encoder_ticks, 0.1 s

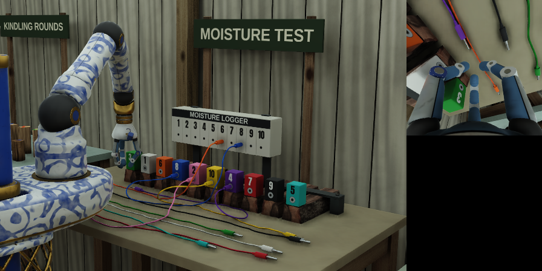R joints -17 47 16 91 -17 45 -81, 515 243 873, 0 -1 -100, -52 86 0, 23, tips 0 -19 147, 17 10 147, -17 10 147. Torso joints 564. Base. Camera -921 -1345 1364, 75 64 -18, 65 -76 1
1851,2582,2227,3078,1859,2560,1128,23,0,-19,147,17,10,147,-17,10,147,564,0,0,2048

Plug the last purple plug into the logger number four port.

1902,2594,2226,3087,1847,2545,1073,23,0,-19,147,17,10,147,-17,10,147,564,0,0,2048
